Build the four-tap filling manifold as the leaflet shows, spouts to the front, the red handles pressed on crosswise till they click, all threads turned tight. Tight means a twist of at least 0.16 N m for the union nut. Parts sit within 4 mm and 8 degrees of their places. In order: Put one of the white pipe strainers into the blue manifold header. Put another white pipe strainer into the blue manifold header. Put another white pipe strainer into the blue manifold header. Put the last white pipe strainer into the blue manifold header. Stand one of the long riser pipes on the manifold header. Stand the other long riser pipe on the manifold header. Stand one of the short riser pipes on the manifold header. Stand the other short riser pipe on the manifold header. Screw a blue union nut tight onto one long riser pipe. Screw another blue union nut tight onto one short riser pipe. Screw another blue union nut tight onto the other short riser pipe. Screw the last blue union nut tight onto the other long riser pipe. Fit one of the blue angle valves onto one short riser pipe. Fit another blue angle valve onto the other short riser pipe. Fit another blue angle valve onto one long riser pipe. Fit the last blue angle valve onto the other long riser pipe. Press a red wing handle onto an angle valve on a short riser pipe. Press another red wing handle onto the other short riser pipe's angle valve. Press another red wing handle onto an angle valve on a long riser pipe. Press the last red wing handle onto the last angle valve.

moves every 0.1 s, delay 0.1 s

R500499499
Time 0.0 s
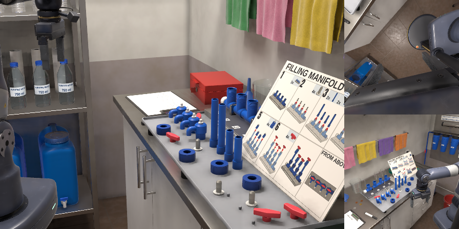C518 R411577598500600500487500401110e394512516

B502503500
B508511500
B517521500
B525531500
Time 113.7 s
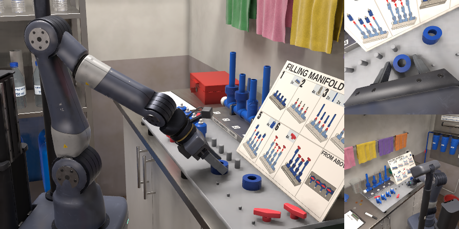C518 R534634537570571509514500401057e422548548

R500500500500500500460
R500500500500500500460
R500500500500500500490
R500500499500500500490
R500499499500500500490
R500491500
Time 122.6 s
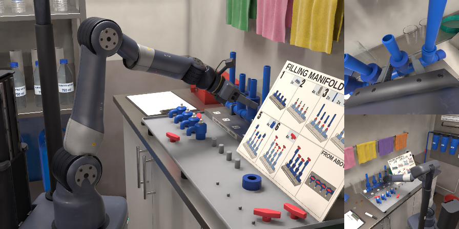C518 R571613612586550512514500401051e458552561

R507500508
R477499504
R460498496
R469498491
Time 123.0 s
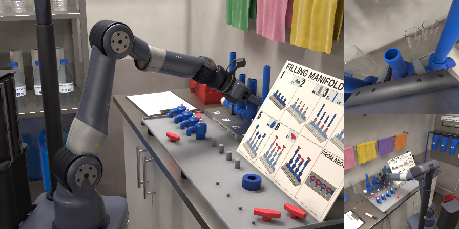C518 R571613613586550511513500401051e455551560

R491498489
R521500495
R540500502
R531500506
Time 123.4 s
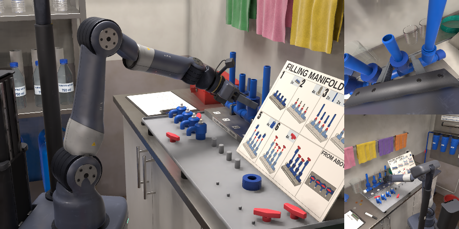C518 R571613612586550512514500401051e458552561

R507500508
R478499504
R460499496
R467499491
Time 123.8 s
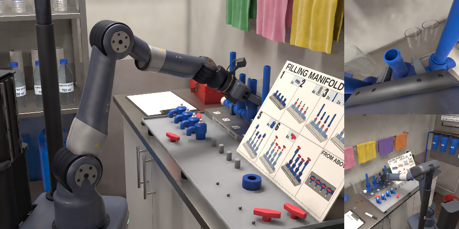C518 R571613613586550511513500401051e455551560

R492499490
R521500494
R540500502
R531499506
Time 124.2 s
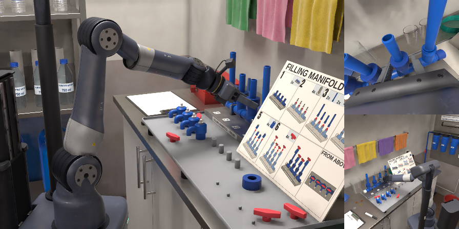C518 R571613612586550512514500401051e458552561

R507499508
R477498504
R460499496
R468499491
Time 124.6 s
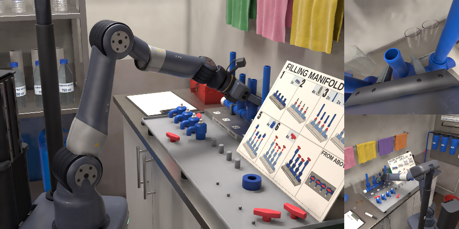C518 R571613613586550511513500401051e455551560

R490499489
R520499495
R540500502
R533501506
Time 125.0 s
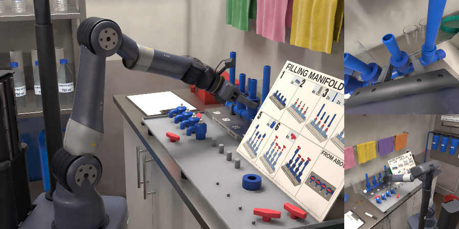C518 R570613612586550512514500401051e458552561

R511500508
R486499505
R472498498501499499500
R476498496501493500500
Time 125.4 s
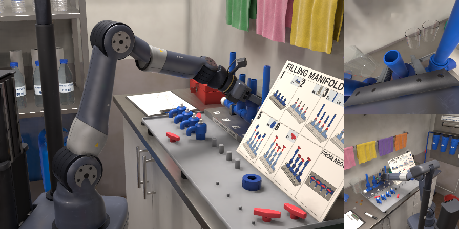C518 R573613614586550511513500401051e457552561

R489498496500488500500
R498499497500491500500
hold
hold
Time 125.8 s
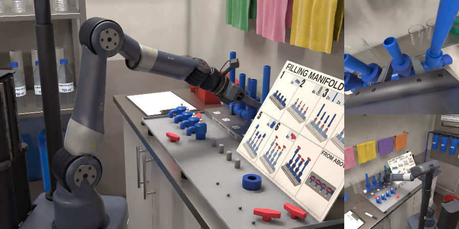C518 R569613613584550522526500403050e454551558

hold
R499499498500500500460
R499499499500500500460
R500500499500500500460
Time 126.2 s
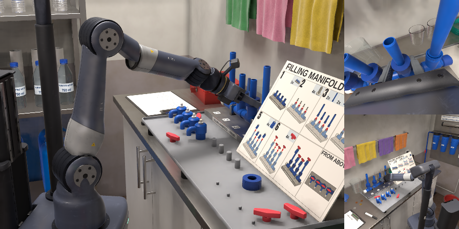C518 R569613613584550522526500403046e454551558

R500500499500500500490
R500500498500505500490
R500500498500512500490
R500500497500518500500
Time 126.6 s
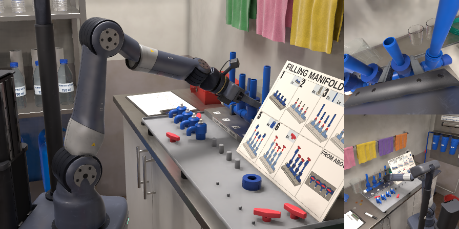C518 R569613613585550517520500402046e455551559

R500500496500521500500
R499500497500517500500
R499500498500510500500
hold
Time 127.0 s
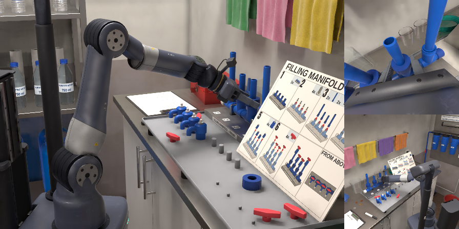C518 R569613612587549499499500400045e457552563

hold
R500500498501501500517
hold
hold
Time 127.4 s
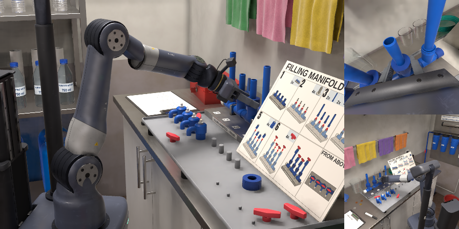C518 R569613612587550499498500400054e457552563

hold
R497497500
R483489500500500500500
R469482496500499500500
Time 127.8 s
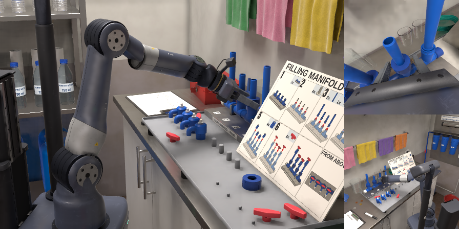C518 R566612612587549498498500400062e455552562

R469481478500499501500
R479485460500500503500
R485491449500501504500
R488497446500501504500
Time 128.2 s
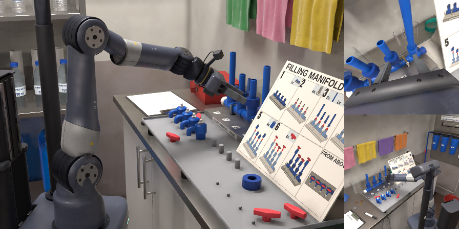C518 R556605598585552499498500400062e442548551

R490502443500500504500
R491505444500500505500
R492509443500501505500
R493512444500501505500
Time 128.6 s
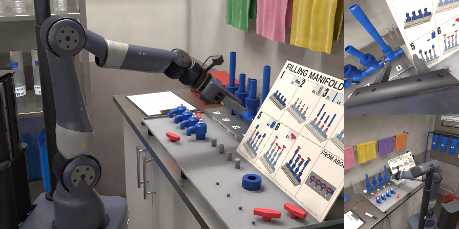C518 R551608574582558499498500400062e430548543

R494514445499501505500
R495515446499501505500
R497515445500501505500
R498514445500501505500
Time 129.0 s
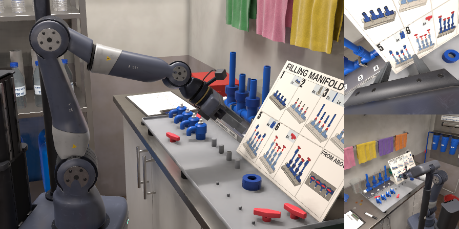C518 R549614551577564498498500400062e425548544

R498514444499501504500
R498514445499501504500
R499513446500501504500
R501512449500501504500
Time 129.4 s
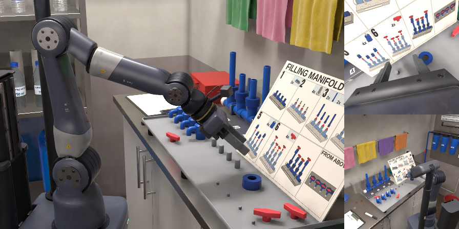C518 R548620527573568498497500400062e429548546

R502512458
R502511470499500502500
R501506484
R500502495500500501500
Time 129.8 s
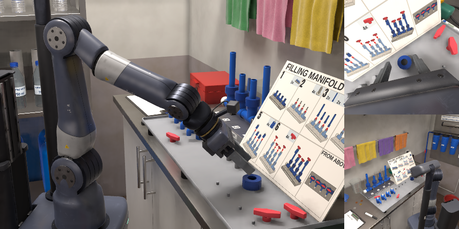C518 R549624514571570498496500400062e436548544

hold
hold
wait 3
R500500501
hold
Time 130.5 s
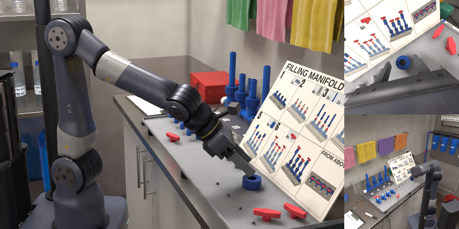C518 R549624514571571498496500400062e436548544

hold
hold
R504512500
R508524500
